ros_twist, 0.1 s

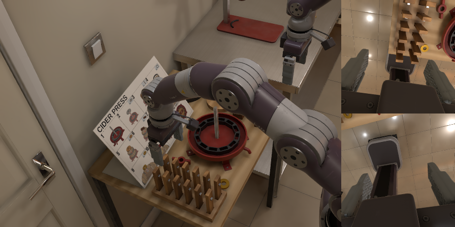R 350 -223 419, 0 0 -100, 0 -100 0, 94. L 573 144 322, 0 0 -100, 0 -100 0, 94. Base. Camera 81 686 1219, 45 -53 -72, -83 -54 -12

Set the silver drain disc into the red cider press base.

right_twist: {linear: {x: -0.001, y: -0.004, z: 0.000}, angular: {x: 0.00, y: 0.00, z: 0.00}}
right_gripper: {position: 0.094}
left_twist: {linear: {x: -0.001, y: -0.004, z: 0.001}, angular: {x: 0.00, y: 0.00, z: 0.00}}
left_gripper: {position: 0.094}
cmd_vel: {linear: {x: 0.196, y: -0.206}, angular: {z: 0.05}}
